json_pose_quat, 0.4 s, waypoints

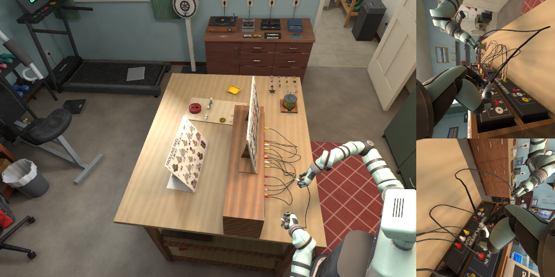R 534 -142 213, 62 -3 -78, -15 98 -16, 3, tips 15 28 91, 15 48 92, 5 38 53. L 520 107 216, 62 -4 -78, -15 97 -17, 3, tips 15 -28 91, 15 -48 91, 6 -38 53. Base. Camera 494 672 1413, 40 -52 -76, -83 -55 -6
{"right": {"position": [0.534, -0.142, 0.213], "rotation": [0.324, -0.099, 0.939, -0.051], "gripper": 0.003, "thumb": [0.015, 0.028, 0.091], "index": [0.015, 0.048, 0.092], "middle": [0.005, 0.038, 0.053]}, "left": {"position": [0.520, 0.107, 0.216], "rotation": [0.327, -0.098, 0.938, -0.055], "gripper": 0.003, "thumb": [0.015, -0.028, 0.091], "index": [0.015, -0.048, 0.091], "middle": [0.006, -0.038, 0.053]}, "base": [0.000, 0.000, 0.000]}

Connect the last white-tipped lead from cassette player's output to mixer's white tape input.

{"right": {"position": [0.577, -0.127, 0.210], "rotation": [0.271, -0.200, 0.933, -0.125], "gripper": 0.000, "thumb": [0.016, 0.038, 0.086], "index": [0.017, 0.038, 0.085]}, "left": {"position": [0.544, 0.039, 0.211], "rotation": [0.276, -0.198, 0.931, -0.133], "gripper": 0.000, "thumb": [0.015, -0.037, 0.087], "index": [0.018, -0.039, 0.086]}, "base": [0.000, 0.000, 0.001]}
